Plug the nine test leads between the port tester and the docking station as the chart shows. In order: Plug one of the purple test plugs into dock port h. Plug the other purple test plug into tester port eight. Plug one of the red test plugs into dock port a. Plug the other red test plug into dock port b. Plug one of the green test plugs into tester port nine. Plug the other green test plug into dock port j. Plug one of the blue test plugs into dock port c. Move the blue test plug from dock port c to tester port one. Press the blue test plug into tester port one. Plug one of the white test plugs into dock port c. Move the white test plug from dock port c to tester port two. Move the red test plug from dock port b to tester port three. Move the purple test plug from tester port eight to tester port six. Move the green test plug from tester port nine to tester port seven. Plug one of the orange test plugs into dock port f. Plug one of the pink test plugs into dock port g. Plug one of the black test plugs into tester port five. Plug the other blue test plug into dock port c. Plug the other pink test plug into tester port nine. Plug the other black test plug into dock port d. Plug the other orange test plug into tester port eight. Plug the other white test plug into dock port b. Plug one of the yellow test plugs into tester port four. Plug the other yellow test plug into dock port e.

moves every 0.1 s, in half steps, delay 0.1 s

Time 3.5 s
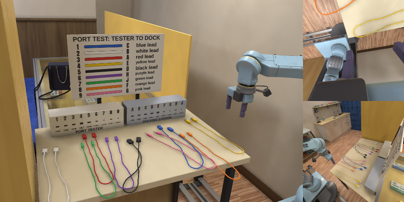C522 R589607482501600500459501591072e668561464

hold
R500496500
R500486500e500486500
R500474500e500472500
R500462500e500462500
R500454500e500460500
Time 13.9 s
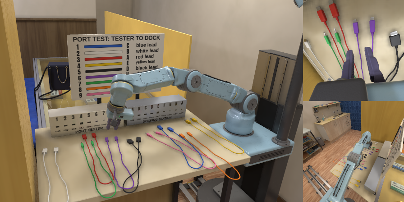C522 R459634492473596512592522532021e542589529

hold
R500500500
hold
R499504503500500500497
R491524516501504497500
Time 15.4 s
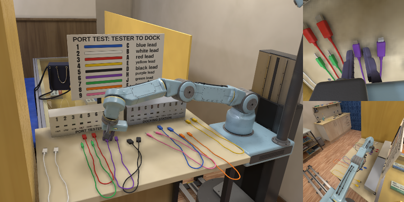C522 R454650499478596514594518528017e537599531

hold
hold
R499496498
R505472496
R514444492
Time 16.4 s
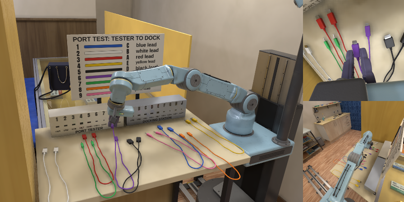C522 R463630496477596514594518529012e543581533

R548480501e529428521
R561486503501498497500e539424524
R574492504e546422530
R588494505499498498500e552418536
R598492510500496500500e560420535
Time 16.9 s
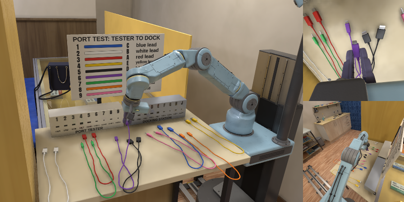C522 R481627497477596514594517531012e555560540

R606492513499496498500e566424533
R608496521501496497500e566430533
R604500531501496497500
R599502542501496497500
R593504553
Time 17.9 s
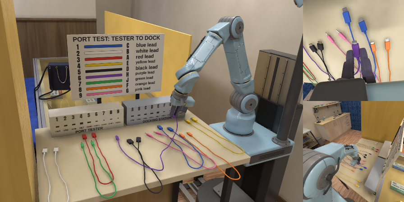C522 R530629525478597512591516538012e591530561

R558516591500496500500
R547522591
R530530585
R507536574501498497500
R490532557
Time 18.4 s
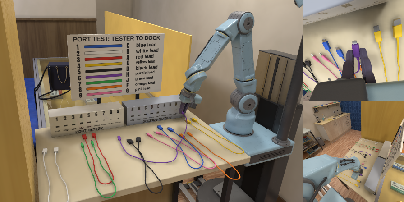C522 R539636548478597512590516540012e600526568

R485520544
R490508530
R496502512
hold
hold
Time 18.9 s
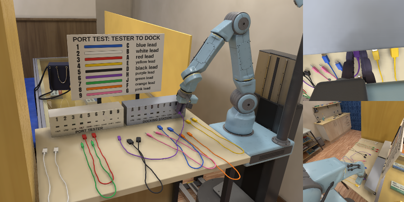C522 R537638555478597512590516540012e598527570

hold
hold
R499500498
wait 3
R499500503502502495500
R498500505504502488500
R496500506
R496500506
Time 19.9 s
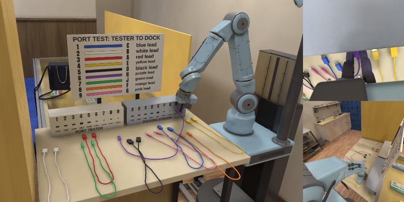C522 R537638555483598514591510540012e596528570

R497500508e497502510
R497500508
R496500512
R495500515
R492500518
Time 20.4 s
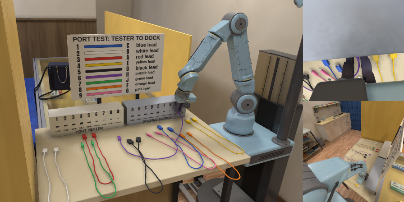C522 R536638557483598513591510540012e595528572

R493500520
hold
hold
R498500507
R500500500
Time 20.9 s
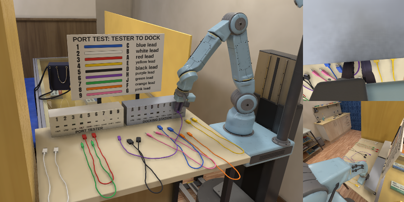C522 R535638558484598512591510540012e595528572

R502500499
hold
hold
R500500500500500500514
R500500500500500500509
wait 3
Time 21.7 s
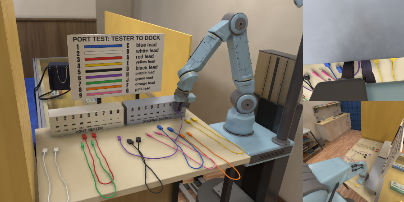C522 R535638558483598513591510540012e595528572

hold
hold
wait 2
R499498498
R500486494
R503468486
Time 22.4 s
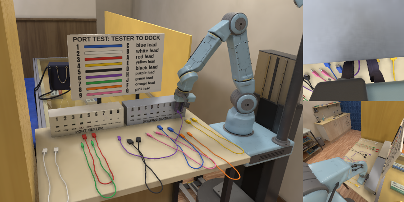C522 R535638557483598513591510540021e596528571

R489466470501498497500
R459476447501492497500
R431490432501488497500
R422494425502488499500
R419496422504486499500
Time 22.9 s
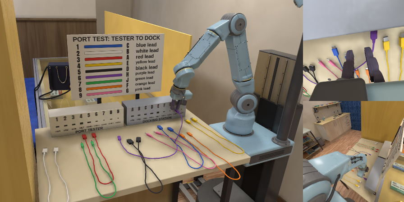C522 R525631544484598513589508546021e588531567

R417498422503484497500
R416500425501484497500e419544473
R417502427501482497500e423548472
R414504426503482497500e424556463
R414508426504482499500e428562457
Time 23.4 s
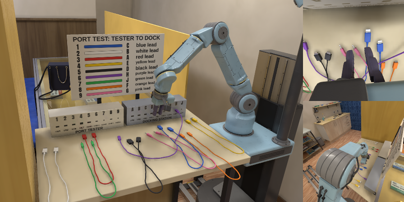C522 R503631523485598513581504559021e566544558

R417508427502484499500e434568455
R417506427502484499500
R421506432502486499500
R425506438502488499500
R435506448500490500500
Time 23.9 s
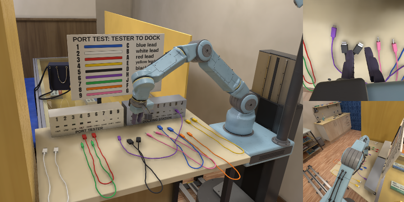C522 R481633503486598514571501570021e550565543

R446504454500492500500
R463504469
R481502484500498500500
hold
hold
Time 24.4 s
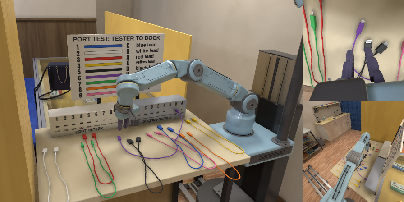C522 R470634495486598513568500573021e544578535

hold
R495512510501516502500
R490526519501532502500
R488530519500538500500
R489524517498538501500
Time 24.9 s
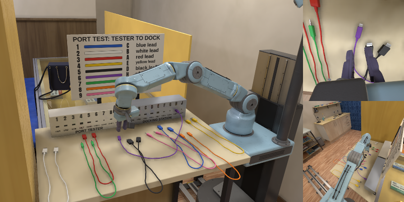C522 R469638498488598516581500559021e543581535

R493522515498538501500
R492524518500538500500
R492532518500536500500
R494538517500530500500
R495538515500518500500
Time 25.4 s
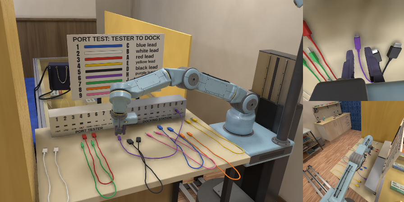C522 R467646503494598519596500529021e540587534

R498534505500506500500
R500520500
hold
hold
hold
R500502500500500500479
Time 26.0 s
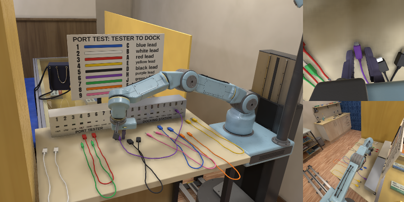C522 R466651503494598519597500526021e539589535

hold
hold
hold
hold
hold
R499486498
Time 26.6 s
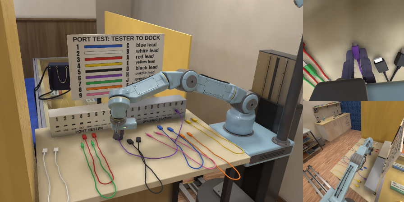C522 R467651503495598519597500526012e539589535

R501460491
R502436493500496500500
R498428501500490500500
R488440524500486500500
R474464555500482500500
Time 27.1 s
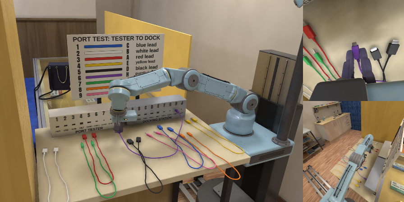C522 R466637503493598519595501531012e540586534

R467494572500484500500e485486551
R471516564500490500500e484494547
R478526549
R484522536500498500500
R490512523
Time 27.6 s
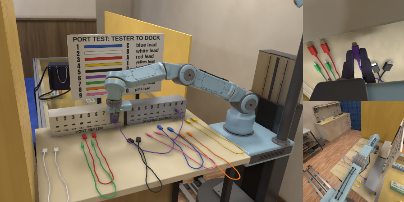C522 R459639518492598518592500540012e537584544

R495504510
hold
R500500500
hold
R499500503
R498500505
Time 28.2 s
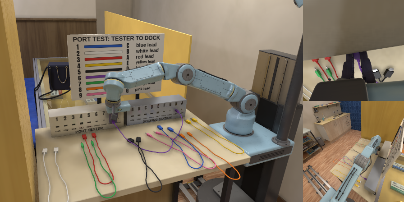C522 R458640520492598518591500540012e536585545

R495500508
R495500510
R495500510
R496500512
R493500515
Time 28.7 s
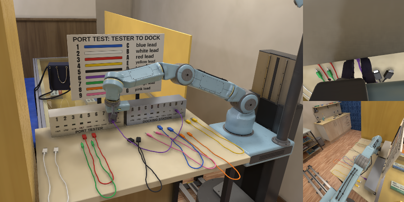C522 R457640522492598517592500540012e536585546

R493500520503500501500
R492500518
hold
R497500510
R499500503
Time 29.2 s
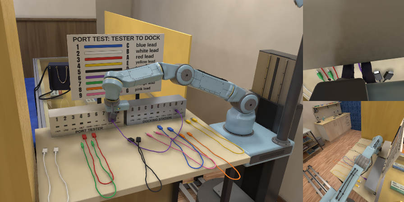C522 R456640523492598517591500540012e536585547

R501500497
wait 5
R501500497
hold
hold
R501500497500500500514
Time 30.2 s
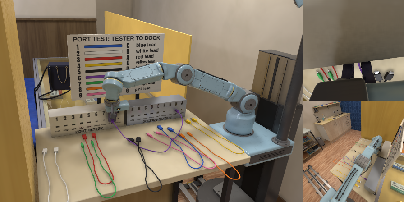C522 R456640523491598519592501540012e536585546

R501500497500500500510
hold
hold
hold
R499498498
R500486494498500501500
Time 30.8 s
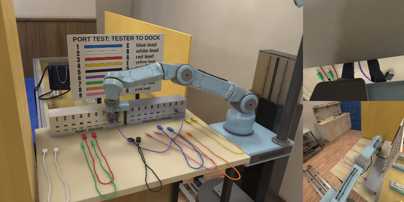C522 R456640523491598519591501540022e536585546

R503468484496502506500
R502462478492504514500
R496474474488506524500
R490488474484506532500
R493492475485508534500
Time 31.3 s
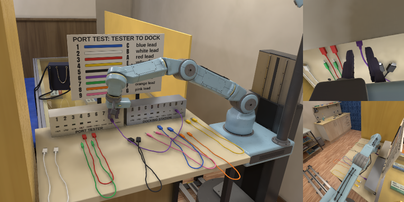C522 R456633518479597512592516537022e541574548

R493492477483508534500
R494494479480508533500e525454521
R493494481480508533500e525460516
R495494481483508534500e528464500
R496496478483508534500
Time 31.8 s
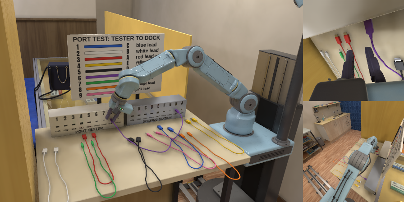C522 R454631512450587500584549524022e548562551

R496496478483508534500
R494498479485508534500
R495498476485506529500
R496498478488504524500
R499498485492504514500
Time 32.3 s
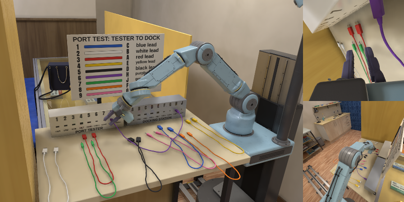C522 R453631505427568492567574510022e557558538

R500498494498502505500
hold
R500502500
hold
R496504495
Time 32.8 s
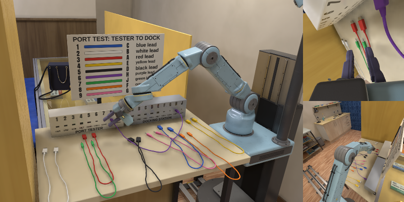C522 R453631504424564492564577507022e558559536

R480518480499500498500
R465532464500500496500
R454540453502500493500
R453540449500500494500
R458540456500500494500
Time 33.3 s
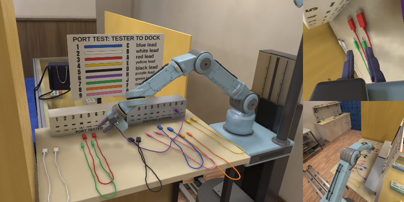C522 R445638496427567492567574508022e548573535

R468536467
R483530483
R497526493500498500500
R513514499
R522512500502496495500
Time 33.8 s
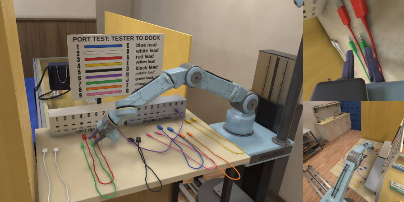C522 R440646490428569492569572508021e544581532

R529508502504492483500
R531510503505488474500
R530512501508484471500
R530512499508482469500
R527512498508482469500
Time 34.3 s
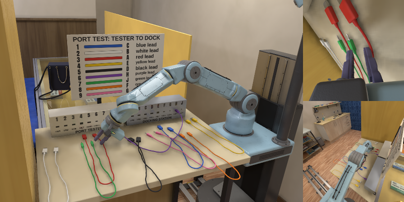C522 R447647490442581489579559519020e541580540

R527514498508484469500
R532514499508484469500
R532514499506484472500
R528514500506486476500
R523512500504490483500
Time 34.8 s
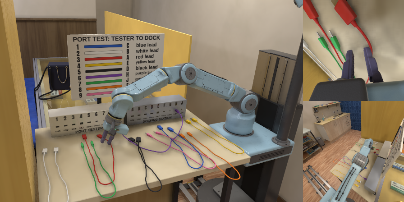C522 R454649490467594487587535535019e537585542

R517510500503494490500
hold
hold
hold
hold
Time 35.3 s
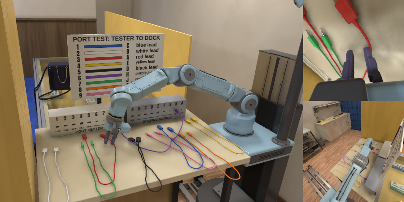C522 R457649490472595488587530539019e537585542

R504504499
R508484503504498499500e500492504
R510462509507494497500
R506452517514488497500
R505460518519482495500
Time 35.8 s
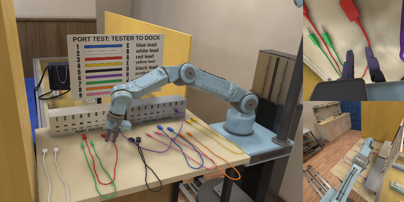C522 R458644492474596491586527543022e538583542

R503472520523480493500
R503476525524478495500
R502476527522480496500
R501478525518484495500
R501488515511492496500
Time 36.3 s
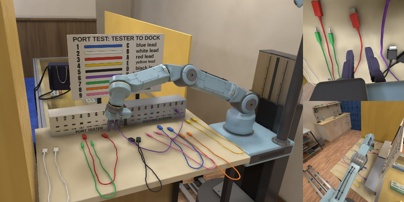C522 R459636498479598506577513562022e539585538

R500496506
hold
hold
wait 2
R499502503
R499502503501498502500
